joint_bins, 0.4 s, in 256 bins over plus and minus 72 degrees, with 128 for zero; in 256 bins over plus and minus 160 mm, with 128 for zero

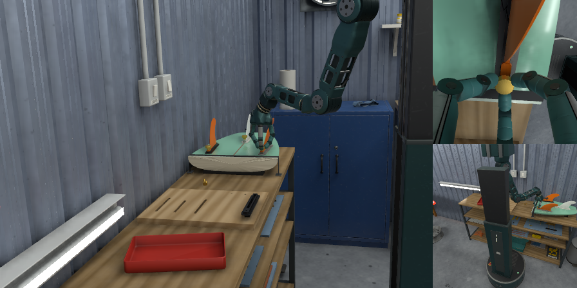R joints 42 16 84 9 -62 165, 435 -297 115, 0 0 -100, -88 48 0, 20, tips 0 -19 152, 15 9 152, -16 9 152. Torso joints 835. Base. Camera 202 1680 587, 21 -95 -22, -98 -20 -4

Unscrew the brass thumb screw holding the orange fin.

135 133 120 159 115 76 7 128 132 126 123 125 125 132 125 125 128 128 128 128
